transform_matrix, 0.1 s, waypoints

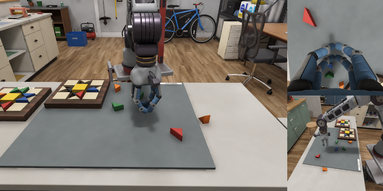R 893 -99 93, 0 0 -100, 8 -100 0, 0, tips 19 -7 147, 18 7 147, -18 6 148, -18 -8 148. Camera 1404 -242 443, -83 22 -50, 26 97 0
matrix: 0.996 0.084 0.001 0.893 0.084 -0.996 -0.003 -0.099 0.000 0.003 -1.000 0.093; gripper: 0.000; thumb: 0.019 -0.007 0.147; index: 0.018 0.007 0.147; middle: -0.018 0.006 0.148; ring: -0.018 -0.008 0.148

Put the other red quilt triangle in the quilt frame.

matrix: 0.996 0.087 -0.002 0.896 0.087 -0.996 -0.005 -0.096 -0.002 0.005 -1.000 0.093; gripper: 0.001; thumb: 0.019 -0.011 0.147; index: 0.018 0.010 0.147; middle: -0.018 0.009 0.146; ring: -0.018 -0.010 0.146
